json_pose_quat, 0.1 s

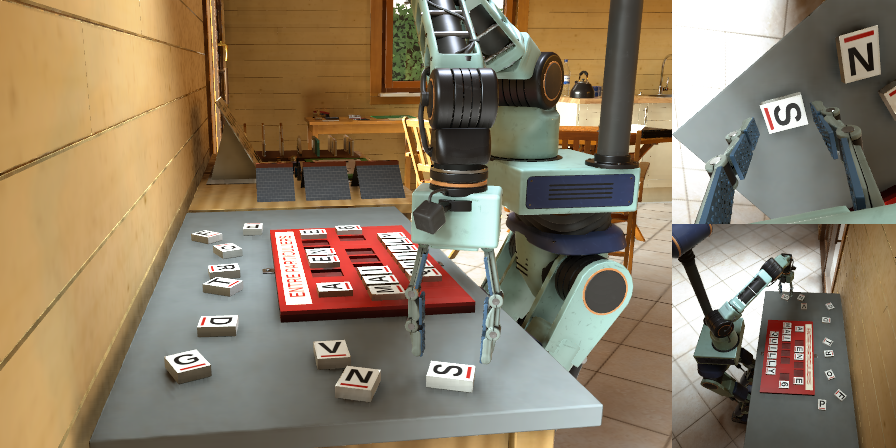R 326 529 45, 0 -1 -100, 92 -39 0, 66. Base. Camera 550 1231 359, -12 -97 -23, -99 12 0
{"arm": {"position": [0.326, 0.529, 0.045], "rotation": [0.002, 0.834, 0.552, -0.002], "gripper": 0.066}, "base": [0.000, 0.000, 0.000]}

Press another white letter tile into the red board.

{"arm": {"position": [0.326, 0.528, 0.029]}}
